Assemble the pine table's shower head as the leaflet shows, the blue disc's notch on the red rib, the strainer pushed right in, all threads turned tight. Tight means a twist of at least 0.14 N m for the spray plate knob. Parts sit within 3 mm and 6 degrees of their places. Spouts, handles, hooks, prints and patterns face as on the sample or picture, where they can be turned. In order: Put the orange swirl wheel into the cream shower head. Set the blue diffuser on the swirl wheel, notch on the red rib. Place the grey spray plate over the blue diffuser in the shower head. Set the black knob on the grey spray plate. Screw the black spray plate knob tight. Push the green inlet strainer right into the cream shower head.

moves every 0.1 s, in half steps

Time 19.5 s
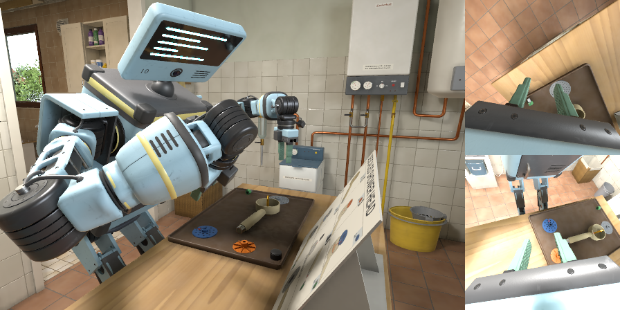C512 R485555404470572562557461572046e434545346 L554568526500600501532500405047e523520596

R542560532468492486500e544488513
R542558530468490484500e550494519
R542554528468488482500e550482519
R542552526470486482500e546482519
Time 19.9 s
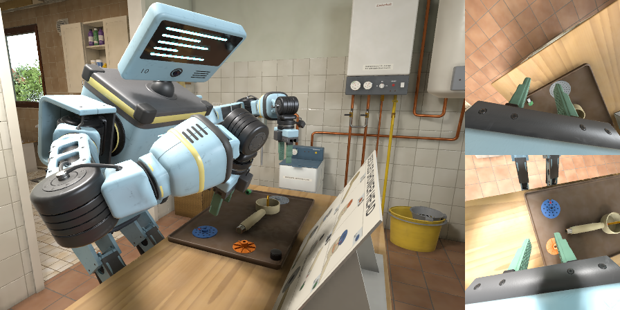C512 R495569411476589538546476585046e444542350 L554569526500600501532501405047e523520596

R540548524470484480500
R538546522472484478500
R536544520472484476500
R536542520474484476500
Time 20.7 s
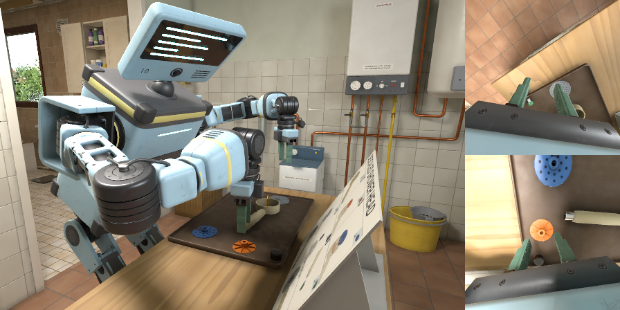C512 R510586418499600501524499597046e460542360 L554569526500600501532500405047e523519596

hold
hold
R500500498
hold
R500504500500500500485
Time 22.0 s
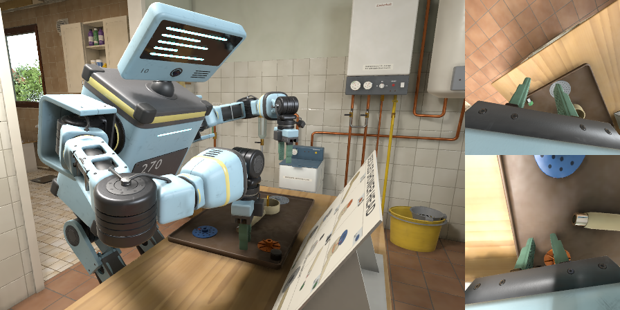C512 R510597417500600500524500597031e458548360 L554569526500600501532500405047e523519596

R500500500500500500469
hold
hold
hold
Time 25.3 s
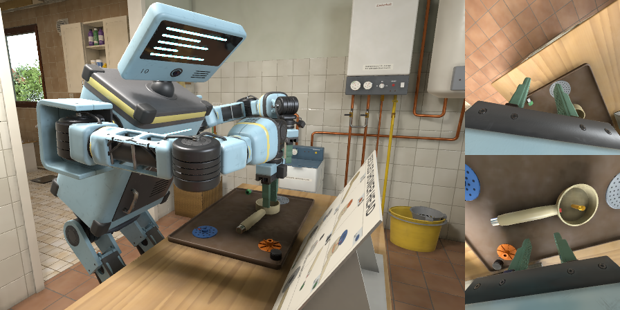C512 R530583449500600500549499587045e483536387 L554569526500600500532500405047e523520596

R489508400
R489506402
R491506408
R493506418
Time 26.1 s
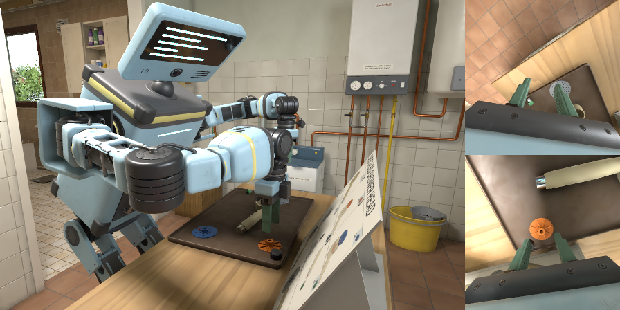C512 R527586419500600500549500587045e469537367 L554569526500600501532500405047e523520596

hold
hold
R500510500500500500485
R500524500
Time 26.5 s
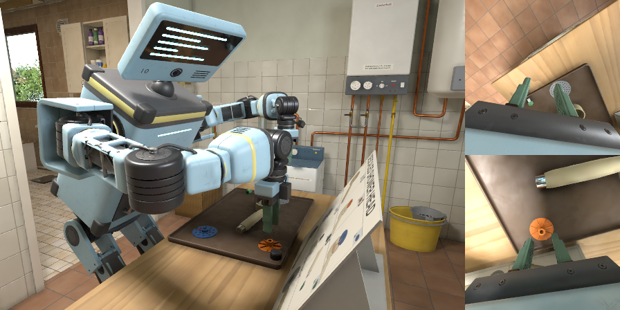C512 R527587419500600500549500587031e469538367 L554569526500600501532500405047e523520596

R500542498
R500550498
R498544500
R500530500
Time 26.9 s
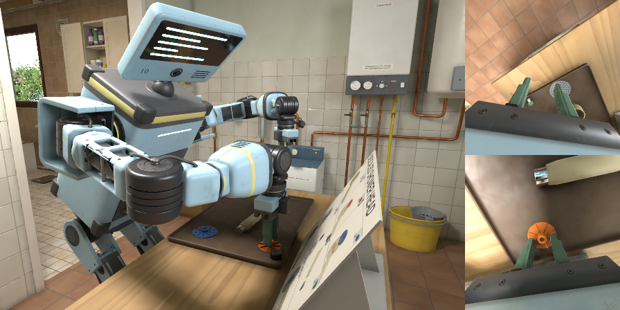C512 R527596419500600500549500587030e468542368 L554569526500600501532500405047e523520596

R500514500
R500504500
hold
R500500500500500500469
hold
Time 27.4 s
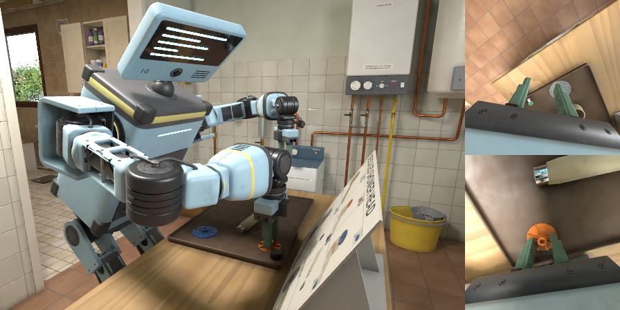C512 R527597419500600500549500587030e468543368 L554569526500600501532500405047e523520596

hold
hold
R500492500
R500476500
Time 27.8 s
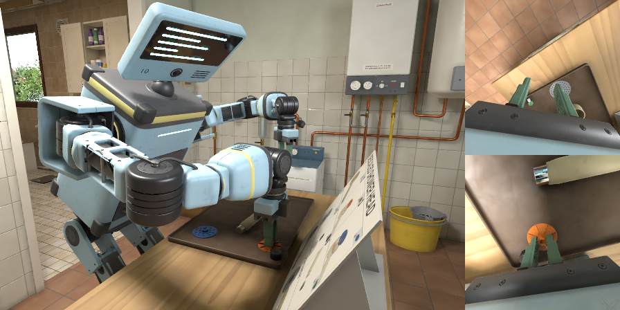C512 R526597419500600500549500587016e468543368 L554569526500600501532500405047e523520596

R502454510500502500500
R502432526500504500500
R505432554500508500500
R507456586500512500500
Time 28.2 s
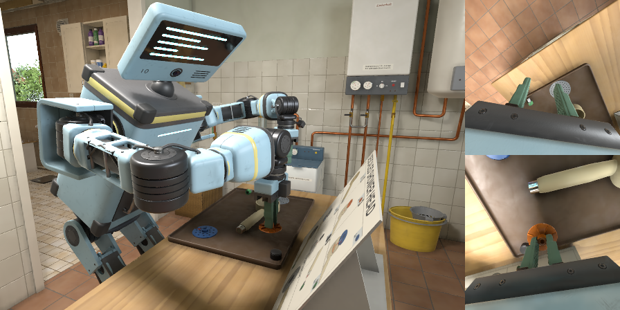C512 R527586422500600500551499586016e472537370 L554568526500600501532500405047e523520596

R511478608500516500500
R513486614500516500500
R511488614500516500500
R511490614500518500500
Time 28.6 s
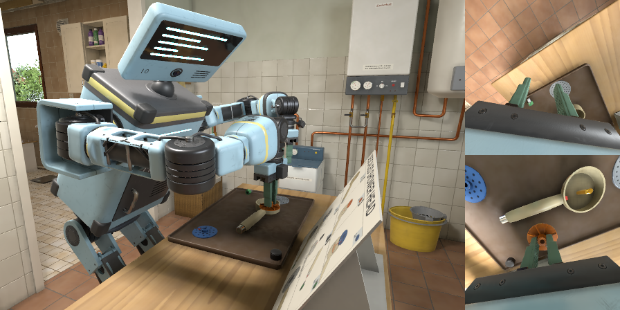C512 R530581448500600500561500579016e483535387 L554569526500600501532501405047e523520596

R511494610500516500500
R511502606500512500500
R509506588502510500500
R507508560
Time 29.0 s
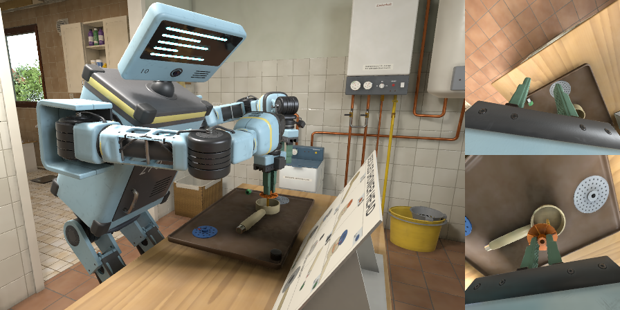C512 R532581468500600500568501573016e490534406 L554569526500600501532500405047e523520596

R502506532500502498500
R500502512
R500500502
hold
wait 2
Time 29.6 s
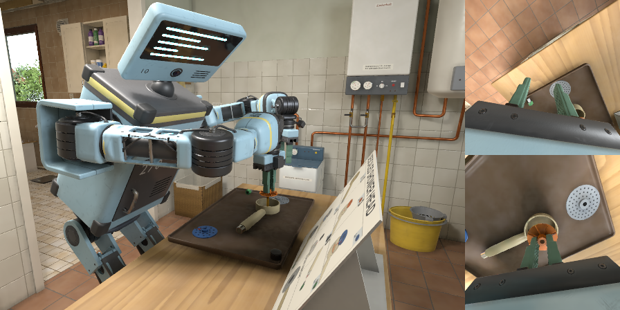C512 R532581474500600500570500572016e491534410 L554569526500600501532500405047e523520596

R498502498
R498506498
R498508498
R500510500
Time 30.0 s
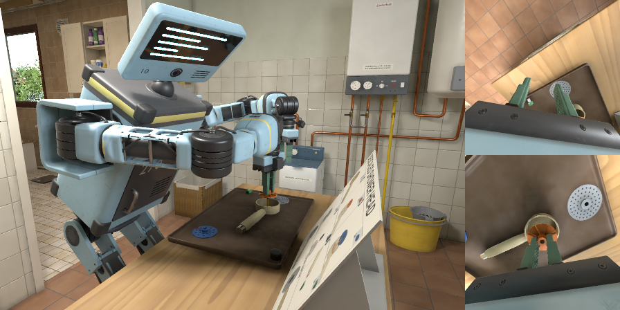C512 R532583474500600500570500572016e491535409 L554569526500600501532500405047e523520596

R500510500
R500512500
R500510500
R500510500
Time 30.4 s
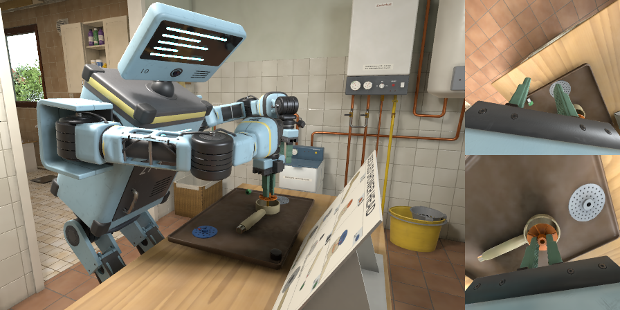C512 R532585474500600500570500572016e490536409 L554569526500600501532500405047e523520596

R500510500
R500512500
R500512500
R500516500
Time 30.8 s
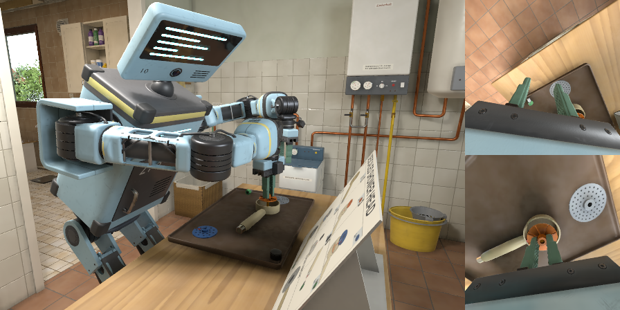C512 R532586474501600500570500572016e490537409 L554568526500600501532500405047e523520596

R500520500
R500500500
hold
hold
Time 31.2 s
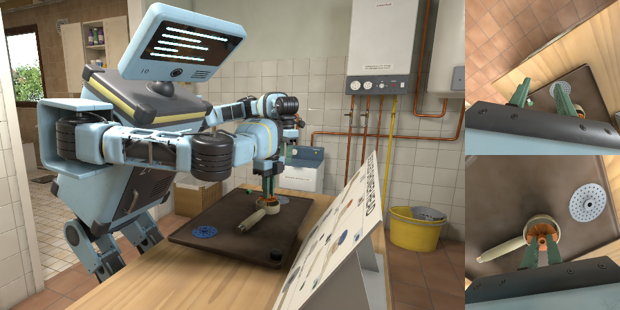C512 R532586474500600500570500572016e490537409 L554569526500600501532500405047e523520596

hold
R500500500
hold
R500502500
R500504500
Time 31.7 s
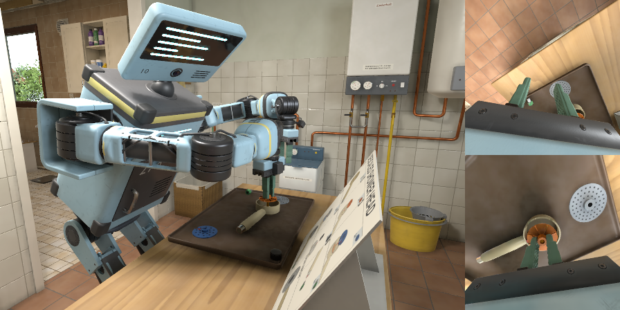C512 R532586474500600500570500572016e490537409 L554568526500600501532500405047e523520596

R500508500
R500510500
R500512500
R500512500
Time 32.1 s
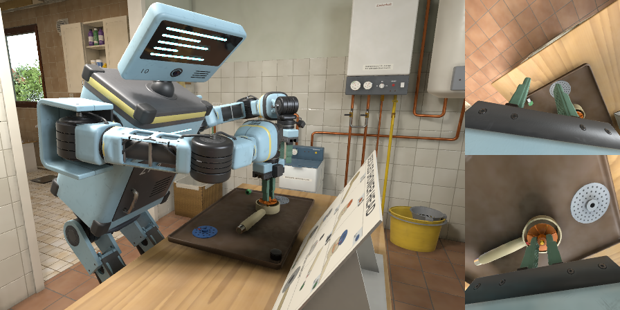C512 R532589474500600500570500572016e490538409 L554569526500600501532500405047e523520596

R500510500
R500510500
R500510500
R500510500
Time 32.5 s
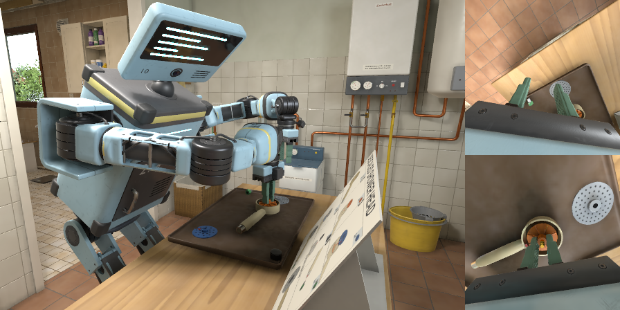C512 R532591474500600500570500572016e490539409 L554569526500600501532500405047e523520596

R500510500
R500512500
R500512500
R500512500
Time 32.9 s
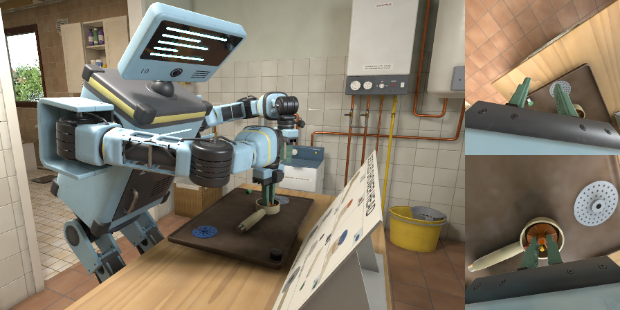C512 R532593474500600500570500572016e490540409 L554569526500600501532500405047e523520596

R500510500
R500510500
R502510500
R502510500
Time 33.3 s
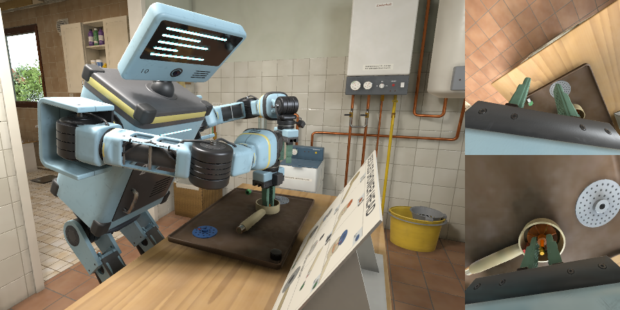C512 R532595474500600500570500572016e490542409 L554569526500600501532500405047e523520596

R500506500
hold
hold
R500502500500500500514
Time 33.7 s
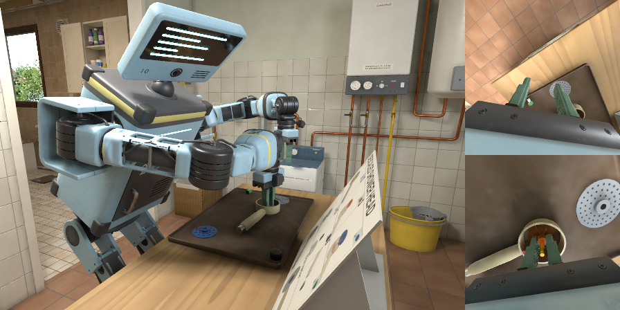C512 R532596474500600500570500572019e490542409 L554569526500600501532500405047e523520596

hold
hold
hold
R500498500
R500488500
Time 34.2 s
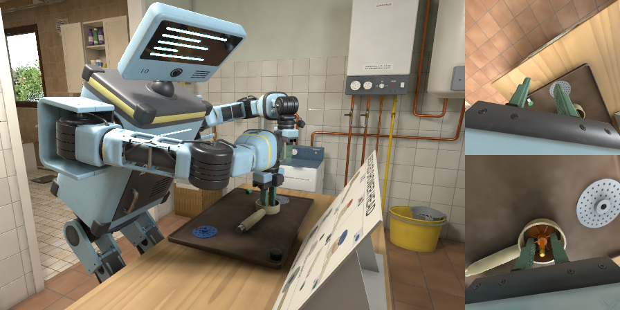C512 R532596474500600500570500572030e490542409 L554569526500600501532500405047e523520596

R500474500
R500450500
R498428498
R484426488500508502500
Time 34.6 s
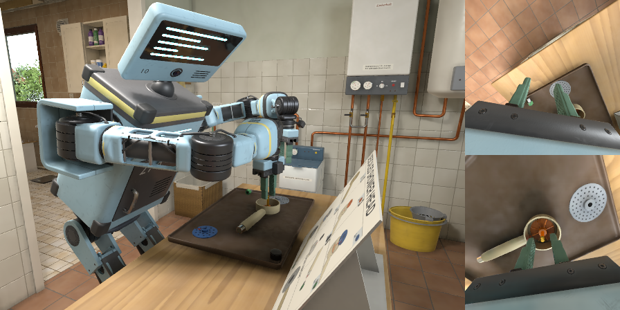C512 R532586474501600500570500572030e490537409 L554569526500600501532500405047e523520596

R464438474500516502516
R444468459500522502500
R427498447500528500500
R419516441500532500500
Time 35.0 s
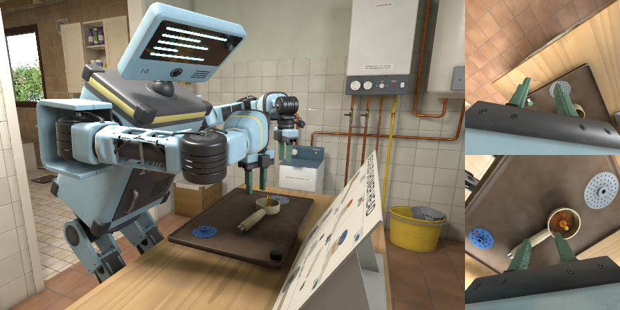C512 R519579464501600500582499557046e487534397 L554569526500600500532500405047e523520596

R417520441500534502500
R417520441500534502500
R417518441500534502500e457510424
R417518441500534502500e455492427
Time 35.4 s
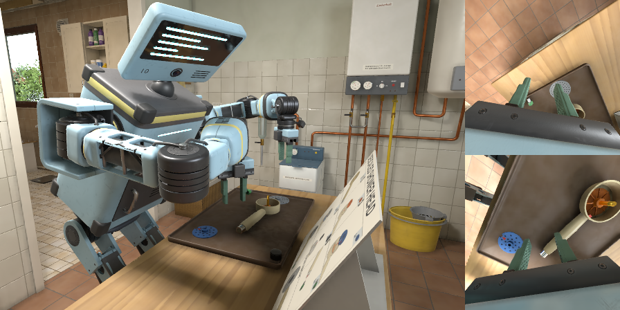C512 R503582453501600500592499538046e479538380 L554569526500600500532500405047e523520596

R417518441500532502500e451494431
R421518445500530502500
R429514449500528502500
R448512463500522502500
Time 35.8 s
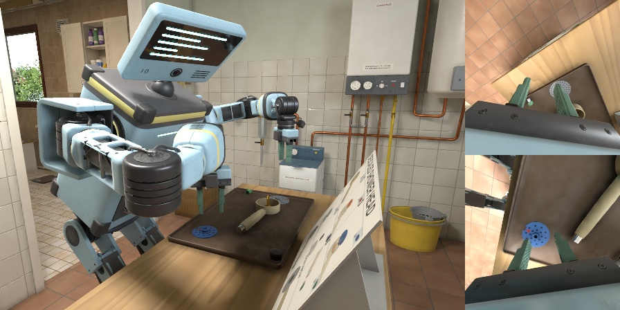C512 R485586440500600500599500514046e468538367 L554568526500600500532500405047e523520596

R468508476500514502500
R484504488
R494502496500502500500
R500500500
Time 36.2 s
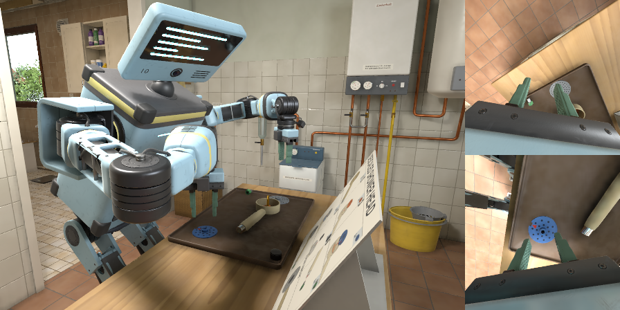C512 R482586438500600501600500510046e464539363 L554569526500600501532500405047e523520596

hold
hold
hold
R500512500500500500485
R500524500
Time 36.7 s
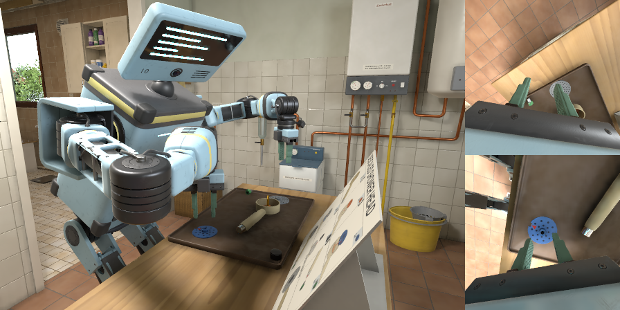C512 R482588438500600501600500510032e464540363 L554569526500600501532500405047e523520596

R500542498
R502552496498500500500
R500546498
R500530500500500500469
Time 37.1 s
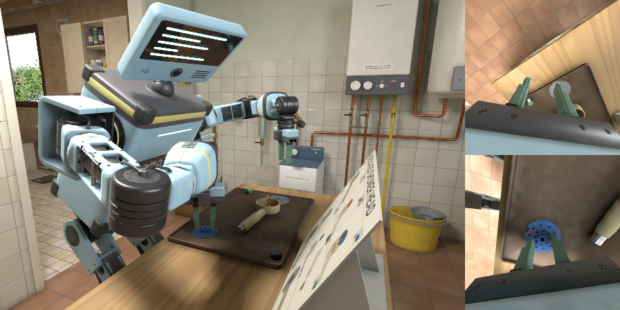C512 R482597438500600500600500510025e463546363 L554569526500600501532500405047e523520596

R500514500
hold
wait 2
R500490500
R502474500
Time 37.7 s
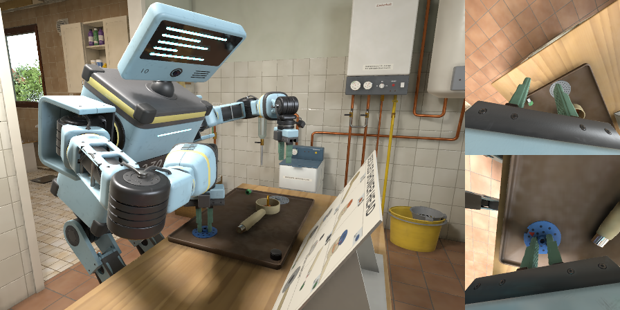C512 R482598438500600500600500510017e463546363 L554569526500600501532500405047e523520596

R510446506500490500500
R520430516500478500500e528450514
R540442530500456500500
R559466543500438500500
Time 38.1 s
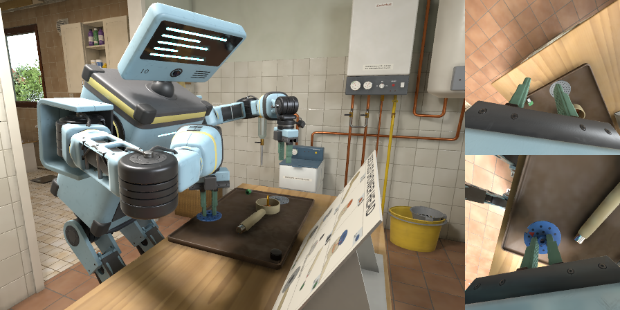C512 R487585441500600500596500527017e468538366 L554568526500600501532500405047e523520596

R567484549500428500500
R569492551500426500500
R569492551502424498500
R569492549502426498500
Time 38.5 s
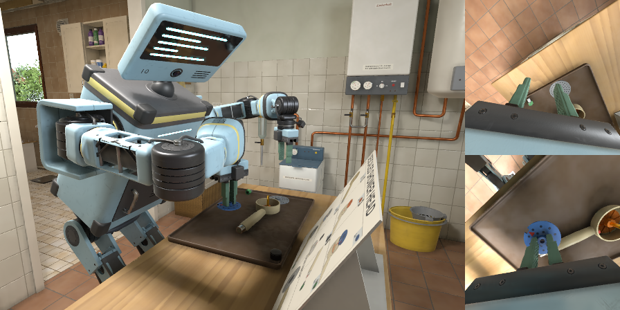C512 R500583450499600500574501568017e478536379 L554568526500600501532501405047e523520596

R569492549500426498500
R569494551500426498500
R573496553502424498500
R575498553502426498500
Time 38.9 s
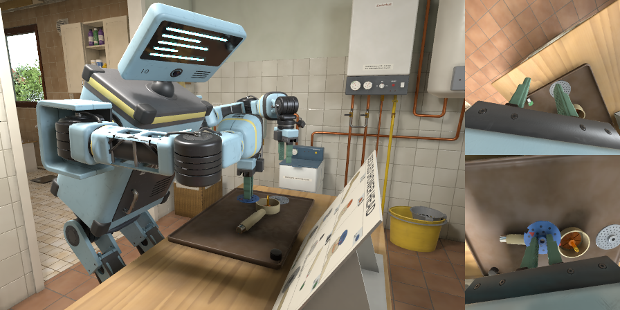C512 R517581463499600500520500598017e486534392 L554568526500600501532500405047e523520596

R571502551500438498500
R565506545500452498500
R548508533500466498500
R532506522500480498500
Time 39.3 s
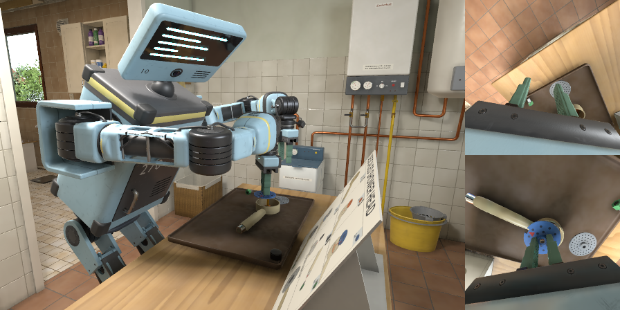C512 R529582472499600500485500599017e490533406 L554569526500600501532500405047e523520596

R516504512500490498500
hold
hold
hold
R500502500
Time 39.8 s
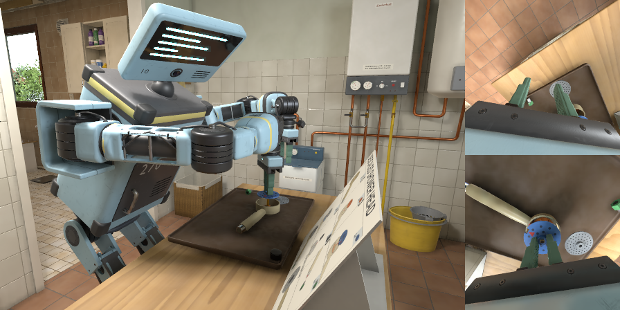C512 R532583474500600500479500598017e491532409 L554569526500600501532500405047e523520596

R500504502
R500508502
R500510500
R500512500
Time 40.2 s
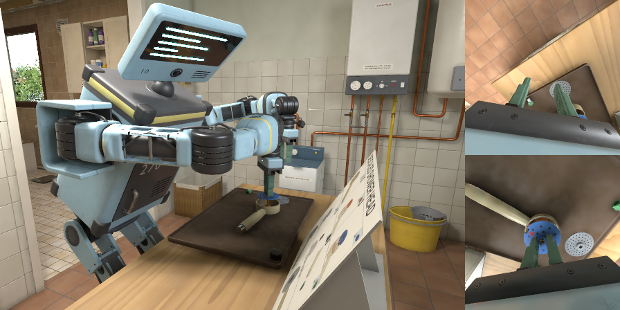C512 R532584474500600500479500598017e491533409 L554569526500600501532500405047e523520596

R500512500
R500512500
R500510500
R500510500
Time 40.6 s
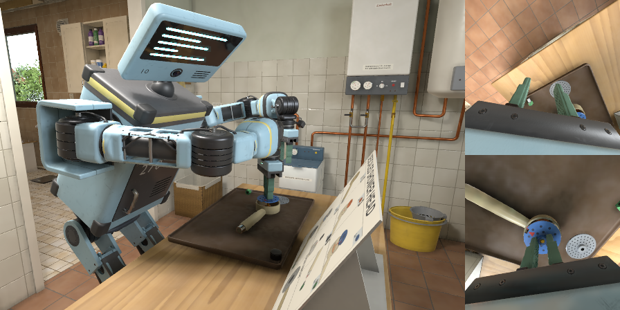C512 R532587474500600500479500598017e491535409 L554569526500600501532500405047e523520596

R500510500
R500510500
R500510500
R500512500
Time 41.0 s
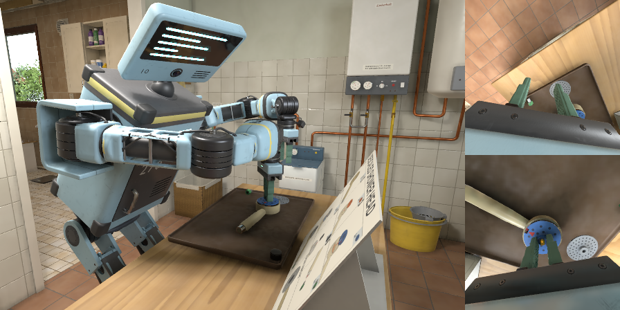C512 R532589474500600500479500598017e490536409 L554569526500600501532500405047e523520596

R500512500
R500512500
R500510500
R500510500
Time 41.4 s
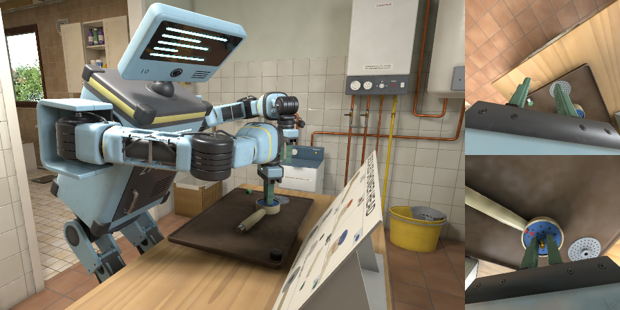C512 R532591474500600500479500598017e490537409 L554569526500600501532500405047e523520596

R500510500
hold
hold
R500502500500500500513
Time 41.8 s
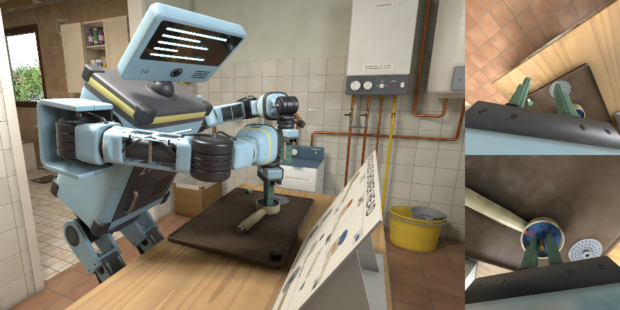C512 R532592474500600500479500598017e490538409 L554568526500600501532500405047e523520596

hold
R500502500
hold
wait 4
R500496500
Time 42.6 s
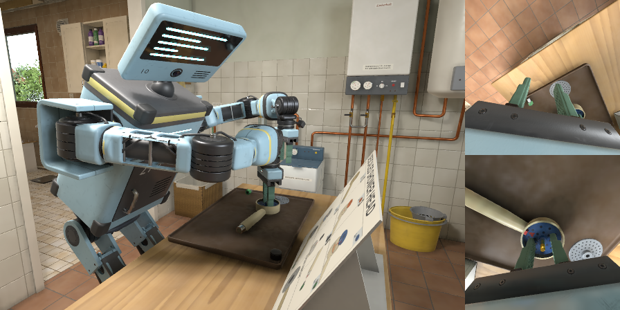C512 R532593474500600500479500598030e490538409 L554569526500600501532500405047e523520596

R500484500
R500466500 L500500498
R500436496500502500500 L498506492500496500500
R494416488500508500516 L494514482500490500500
